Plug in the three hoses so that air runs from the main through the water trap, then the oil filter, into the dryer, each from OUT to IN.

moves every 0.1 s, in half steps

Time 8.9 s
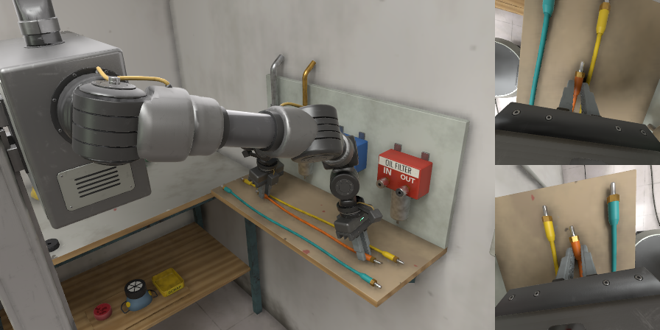C526 R564680465524596483427506432014e526577433 L500679551489596527581493559014e438609531

hold
hold
R500486500500494500500 L495496496499506502500
R496468501500486500500 L496478492499514502500
R494444500501478498500 L500452487501524498500
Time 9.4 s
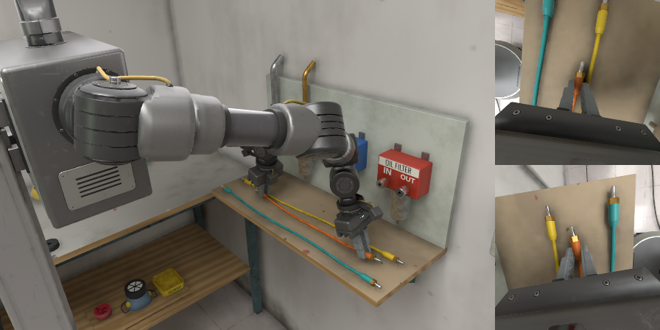C526 R564677465524596484430506429014e529574431 L500678550489596527583493555014e437610531

R490432499503470499500 L506430483502532494500e491528470
R489434501504466499500 L510432478503536491500e489534458
R491446501504466499500 L513446475503536491500e489530456
R494460504505466497500 L519460470504536489500e488526462
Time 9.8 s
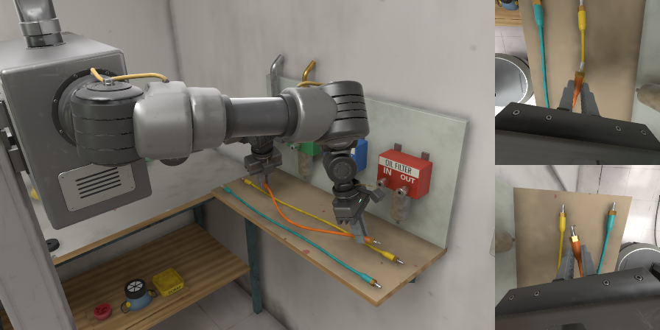C526 R562665465529596492448509415014e536563422 L502665546502595530593488534014e435616523

R496470505505466497500 L522470467504536489500e487522470
R496474505505466497500 L525472464504538489500e487520475
R497472503507466498500 L526472460502538488500e489516477
R495474503506466500500 L527472458500536487500e492514480
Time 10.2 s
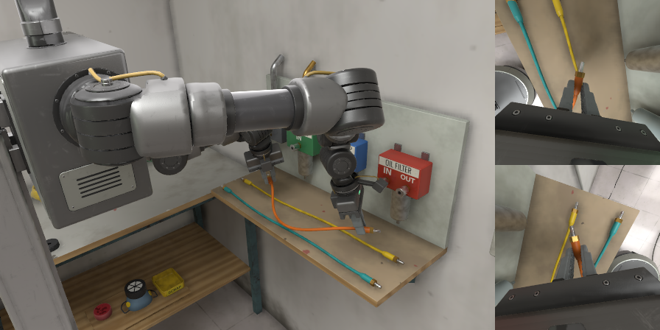C526 R561659466531595503470513405014e539556414 L507659539517594529598479508014e432620518

R496472505506464500500 L527472458500536487500e492510485
R496474507506464500500 L531474458499536489500e498506489
R499472510506466500500 L536474455498536489500e501502490
R498474512506466500500 L541474453496536488500e506500489
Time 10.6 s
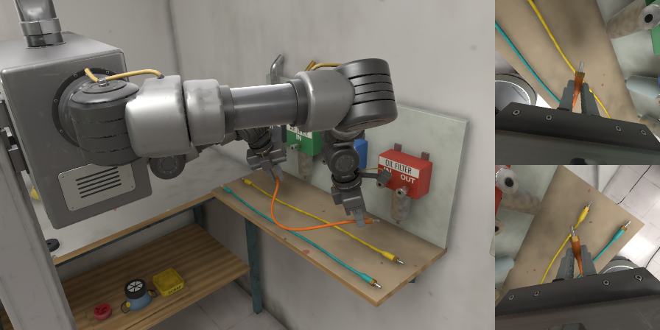C526 R560653467529595515495517402014e541551407 L513653530532592522594472483014e432621515

R498474512506466500500 L546472450496536488500e510496491
R498474512506466500500 L549472449496536488500e516490495
R500474513506466502500 L550472447496538488500
R501474515506466502500 L550474447495538490500
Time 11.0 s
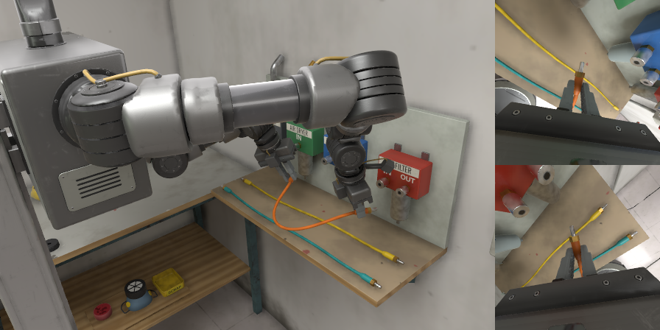C526 R560648470524594525519521404014e542547401 L523648519543590510584463460014e435619514

R499474516506466502500 L550474445495536490500
R499474516506466502500 L550474445493536489500
R499474515506466502500e503498480 L550474447493536489500
R505476516506466502500 L551474456494536492500
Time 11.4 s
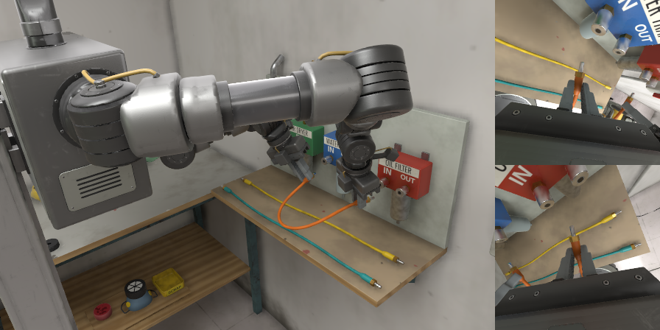C526 R560642473515593534541525413014e542545397 L534643508550586494568456442014e441613516

R511480518506468502500 L551478467494534492500
R518486521504474501500 L544486488496528494500
R519494519502482501500 L530494504497520497500
R512498515 L516496510
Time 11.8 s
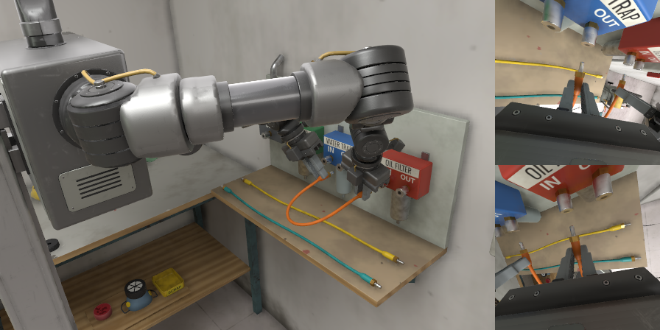C526 R564640477507592538557528423014e542545398 L543640504551584481554452431014e447604520

R504498506500498500500
R498498499
hold
hold
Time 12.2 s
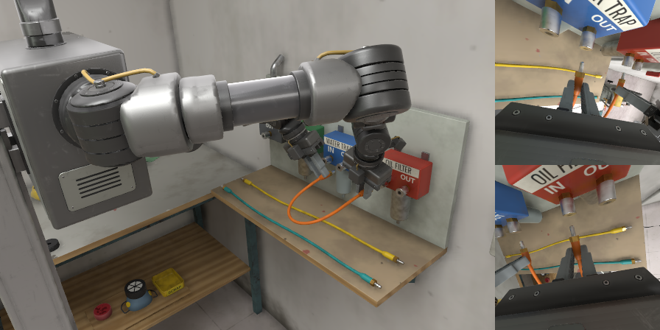C526 R564639478507592539558528423014e542545399 L543639505551584480553452430014e448603520

hold
hold
R506500506 L505496510
R514498509 L513492517500502500500
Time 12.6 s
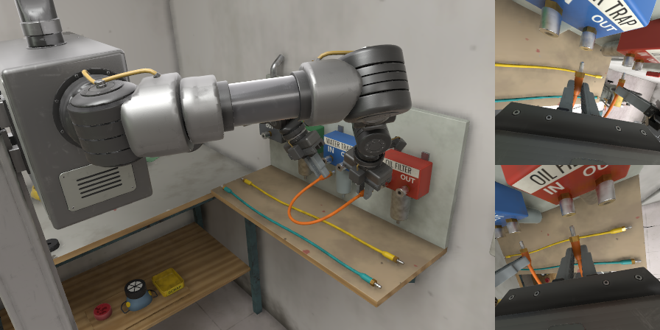C526 R565640478507592539558528423014e542545399 L544639505551584480553452430014e448603520

R519498513 L520492522
R522500516 L521498518501500498500
R520500517 L520500515
R516498514 L516500514
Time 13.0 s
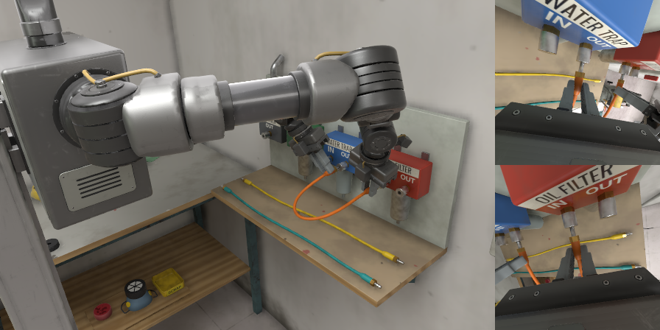C526 R569640481507592538558528423014e542546403 L548639509551584480552452430014e450598523

R510498508501500498500
L506498506
hold
hold
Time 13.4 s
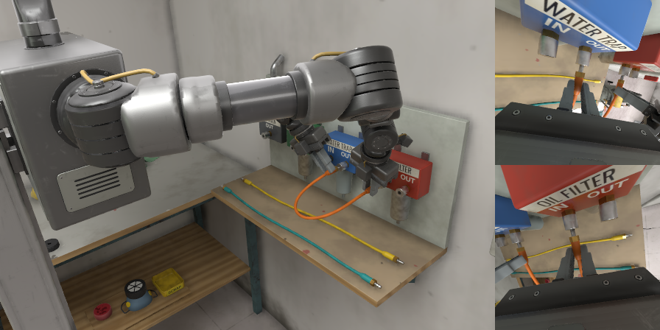C526 R569640481507592538558528423014e541546405 L548639509550584480552452430014e451597523

L503500503501500498510
L500500500
L498500499500500500500
L498504499500500500500
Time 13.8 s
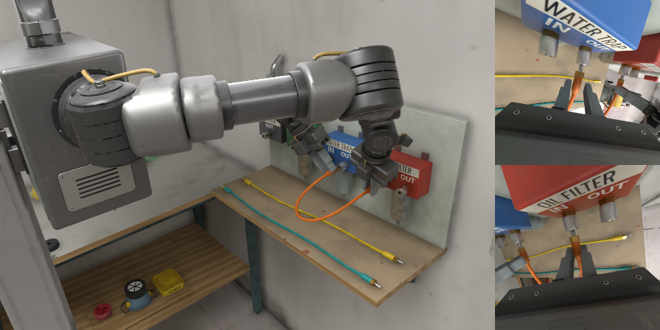C526 R569640481507592538558527423014e541546404 L548638509550584480552452430024e451597523

L503504499503498497500
L504508499504496495500
L505510497504496495500
L504510499
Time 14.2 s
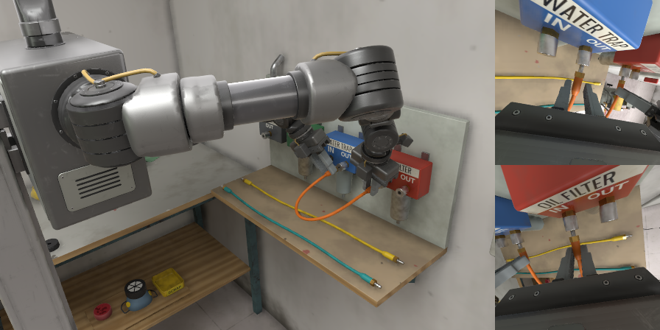C526 R569640481507592538558527423014e541546405 L549640509553583483552452429024e450600523

L503508499
hold
hold
L501500503500500500476
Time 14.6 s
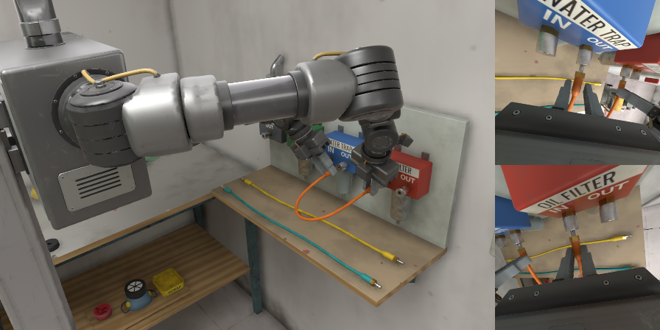C526 R569640481507592538558528423014e541546405 L549641508553583483552452429024e449600522

hold
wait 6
L501500503
hold
hold
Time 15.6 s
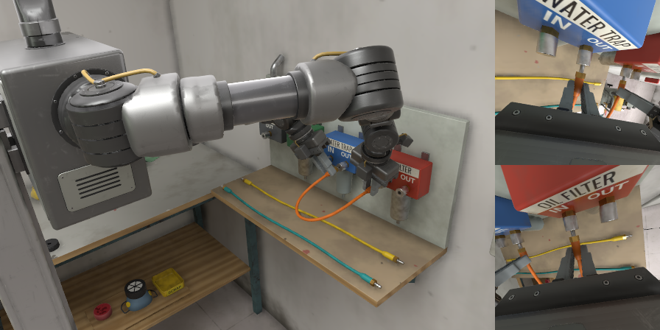C526 R569640481507592538558528423014e541546405 L549641509553583483552452429014e449600523

R516498514 L504498506497500503500
R530498523503502497500 L506498506496502505500
R540498531504502495500 L508498507
R545498534505502491500 L510500508
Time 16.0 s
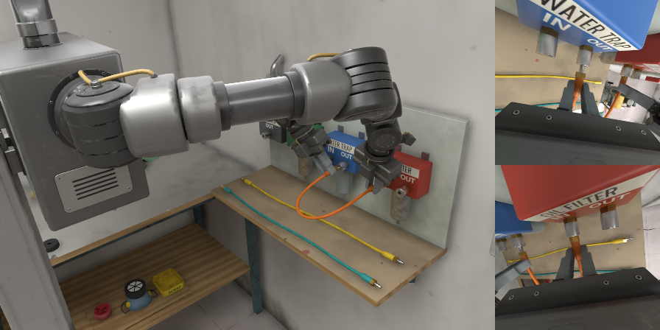C526 R571640483506592538558528424014e541548408 L549640509551584481553452430014e452597523

R542498531 L520500515
R539498528507504492500 L532500524
R527498520506504494500 L542500533502498494500
R513498511504502495500 L545502534
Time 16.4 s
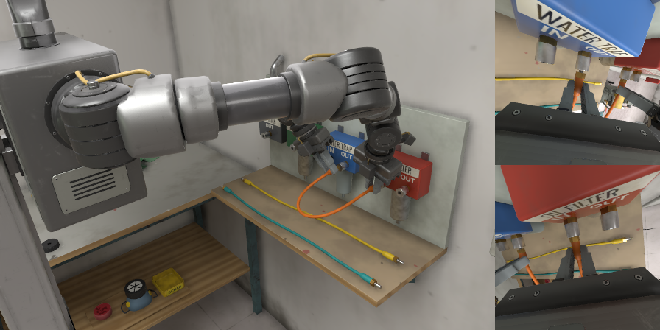C526 R571640483506593537558527423014e540548410 L551640510550584481552452429014e454592523

R511498510 L540500532503496492500
R510498508 L531500525
R506498506 L510502508501496496500
R503498503 L491502495501498498500
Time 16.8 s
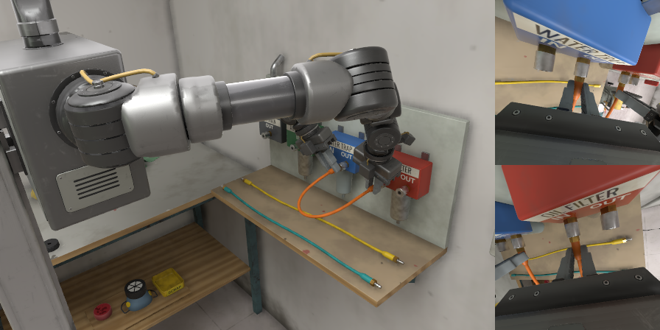C526 R571640483507592538558527423014e541547408 L553640512550584481553452430014e454591523

R501498503 L488502492
R501498503503502499500 L488502492
hold
L488500492499502502500
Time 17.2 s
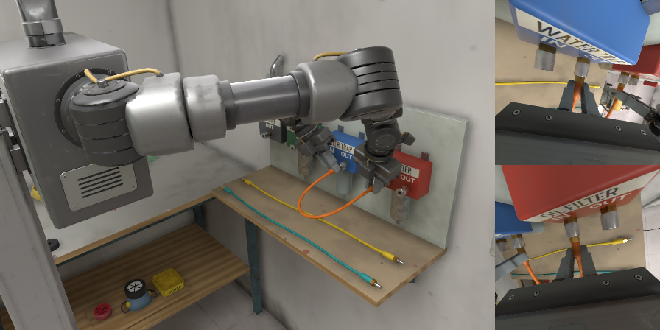C526 R571640483507592538558527423014e541547406 L553640511552584482553452430014e453594524

hold
hold
R500498500
hold
R498498499
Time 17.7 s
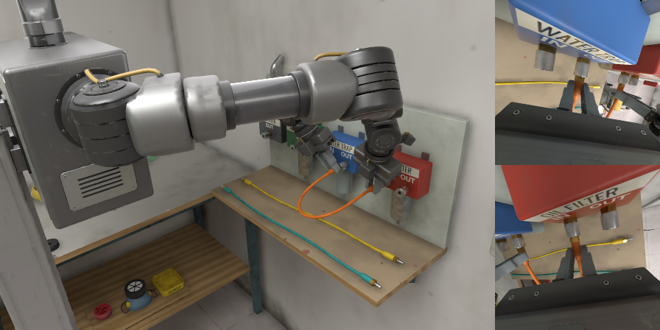C526 R571640483507592538558528423014e541547406 L553640511552584482553452430014e453594524

hold
hold
R498498499501500498518 L486500491499502502518
hold
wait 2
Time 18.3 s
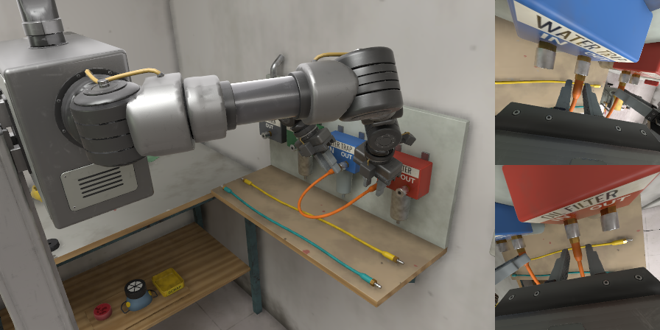C526 R572640483507592538558527424032e541547406 L552640511551584481552452430029e452595523

hold
hold
hold
hold
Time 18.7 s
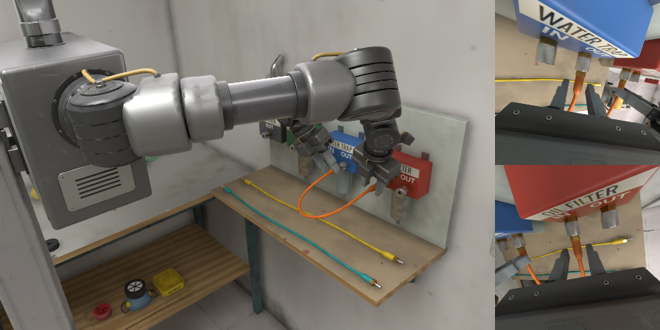C526 R571639483507592539558527424032e541547406 L551640510551584481553452430032e452595523

R499492496 L493492502
R496476486500502500500 L481478506500498500500
R496466475502508501503 L463470515499492502503
R500464464502516501500 L444470528500482506500
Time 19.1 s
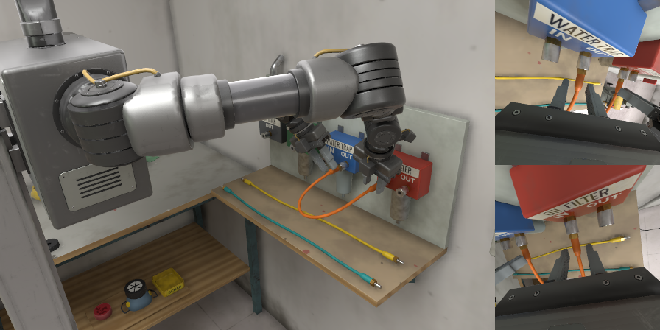C526 R571636481508592539557528422032e542544402 L548637512551584482554452431032e451597524

R505478455502526501500 L434484539501474511500e476536496
R509494455503532499500 L430502546502466511500
R510510457504534499500 L434516545502464511500e482544460
R509516461504534501500e501506465 L440520545500464513500e488546430
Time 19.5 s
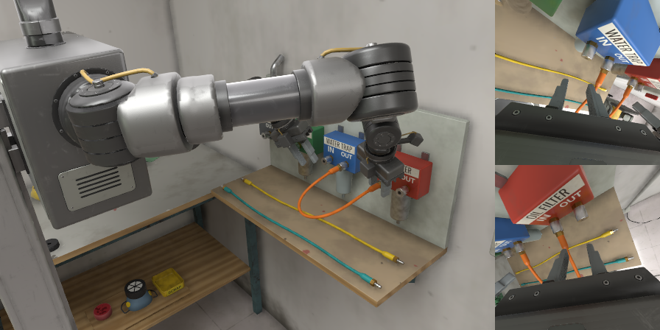C526 R572633473515591538542529414035e543543392 L536635519549587492569456442035e446605522

R508516463504534501500 L442526546500464513500e488544422
R509518467503534499500 L441534550501462515500e479538449
R508526469503536499500 L442540559503460516500e469540479
R507530479503536499500 L448540560502460513500e463536504
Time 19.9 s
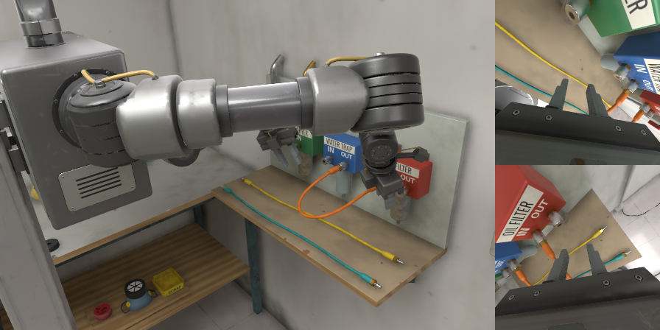C526 R574638464525590535517532407035e543546387 L523641531540591506586464465035e442613511

R505536487502536501500 L450544561502460513500e459534522
R506540496504538499500 L453542562502460513500e461526533
R507544498504538499500 L454542560502462513500e466518539
R504546499504536499500 L455542559502462511500e471512541
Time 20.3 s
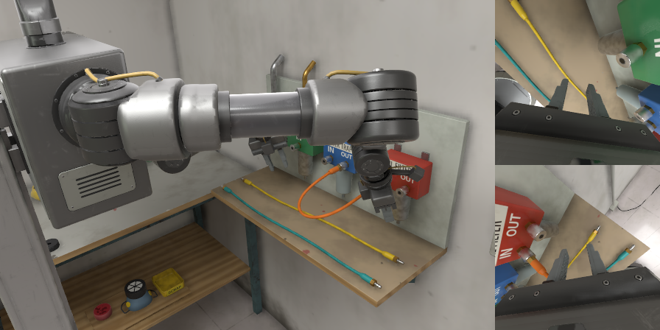C526 R576646463534589530492534406035e543552389 L513650543528595516596473490035e434619517

R503544503503536499500 L455542557502462511500e473508542
R503546503503538499500 L455542559502460513500e476506540
R504544506504536499500 L455540559502460513500
R504546501504536501500 L455540559502462513500
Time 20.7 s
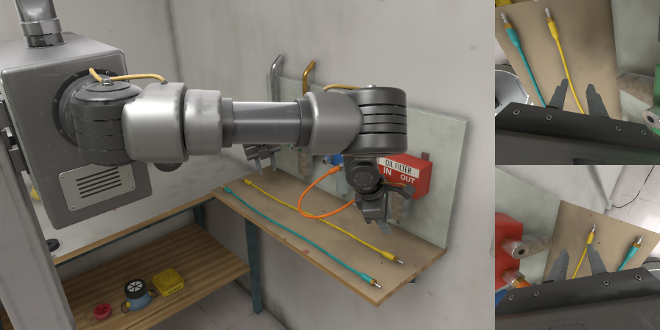C526 R577656463541588522468536413035e542560396 L504659555514596524597482517035e429620525

R504546501504536501500 L455540557502462513500
R504546501503536499500 L456540555502462511500
R504546501503538499500 L454542556502460511500
R501546503503536499500 L453540558501462511500
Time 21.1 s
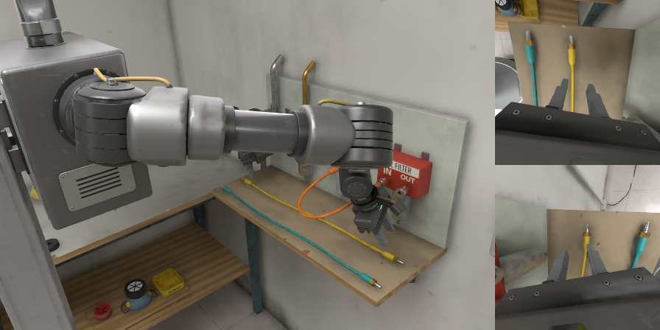C526 R577664463545588514449538423035e540568404 L496666565501596527591488540035e426619533

R501542503503532499500 L459536554501466511500
R501532503503526499500 L467528542501474509500
R502522501503518499500 L478520526502482507500
L490508511501492503500
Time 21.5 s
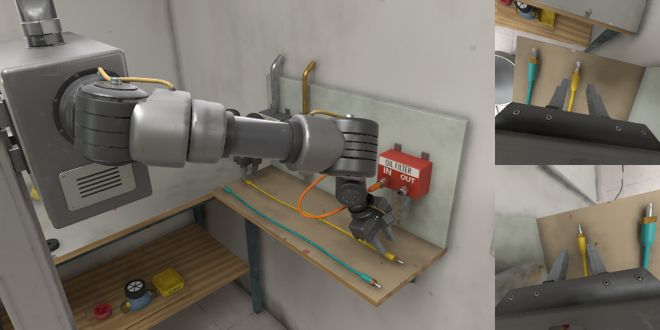C526 R578672464548588505433540437035e537575410 L488674576487596526580495560035e425616539

R501502498500502500500
hold
L499500497500500500500
R500502500499500502500 L500502500
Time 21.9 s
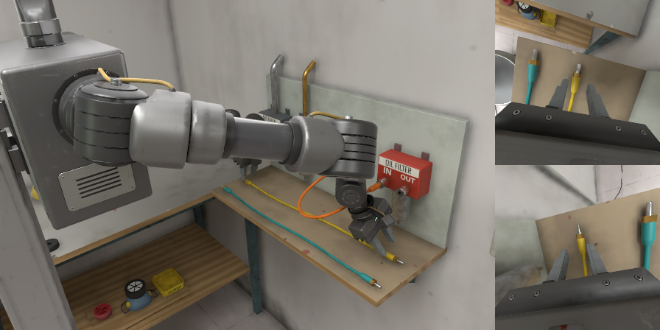C526 R578673464548588505433540438035e536576410 L487674576487596526579495561035e425616539

R500508500494498511500 L501508498
R503514499489498520500 L501512498
R504520499485496526500 L499520496
R503524499483496530500 L499522496
